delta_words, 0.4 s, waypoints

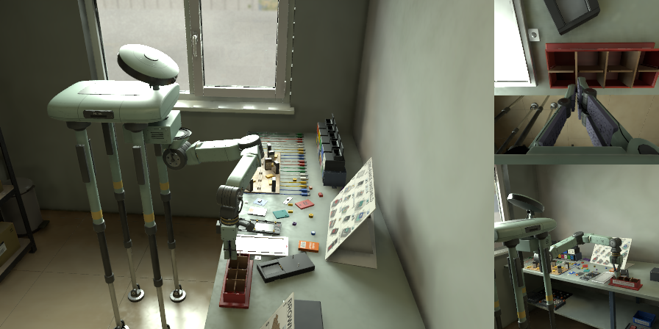R -58 950 1143, 0 100 0, -9 0 -100, 2. Base. Camera 1809, 0 46 89, 100 0 0

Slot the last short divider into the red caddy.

R right 1 down 11 tipaway 0 close 2 B500500500
